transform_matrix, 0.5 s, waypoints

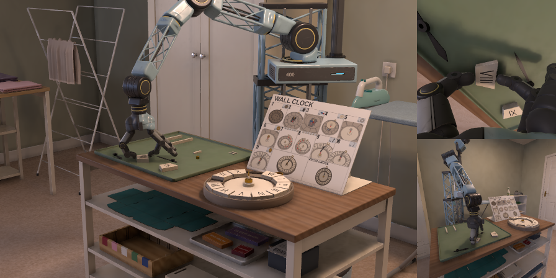R 424 -680 22, 0 5 -100, -7 100 5, 43, tips 0 -36 158, 30 123 158, 0 30 160, -30 122 159. Base. Camera 2711 -592 708, -96 7 -26, 7 100 0
matrix: -0.998 -0.070 -0.002 0.424 -0.070 0.996 0.048 -0.680 -0.001 0.048 -0.999 0.022; gripper: 0.043; thumb: 0.000 -0.036 0.158; index: 0.030 0.123 0.158; middle: 0.000 0.030 0.160; ring: -0.030 0.122 0.159
base: 0.000 0.000 0.000

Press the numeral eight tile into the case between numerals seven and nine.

matrix: -0.998 -0.070 -0.002 0.424 -0.070 0.996 0.048 -0.680 -0.002 0.048 -0.999 0.022; gripper: 0.021; thumb: 0.000 -0.028 0.158; index: 0.030 0.125 0.156; middle: 0.000 0.022 0.160; ring: -0.030 0.125 0.157
